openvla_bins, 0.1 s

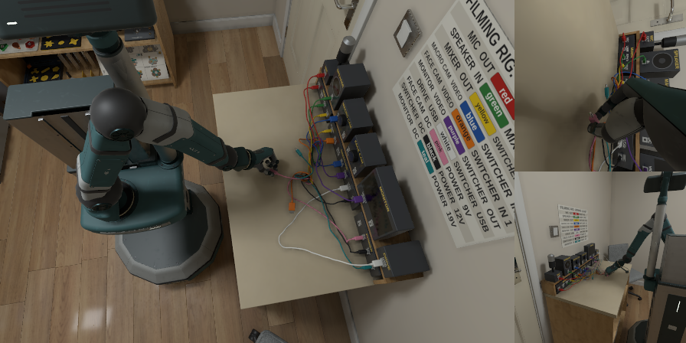R 57 -2 1048, 47 62 63, 57 -76 32, 0, tips 15 36 124, 16 57 125, 7 45 62. Base. Camera 996, 4 -38 -92

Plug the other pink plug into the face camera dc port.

134 126 132 141 121 151 1 128 130 127 128 127 127 128 128 128 128 128 128
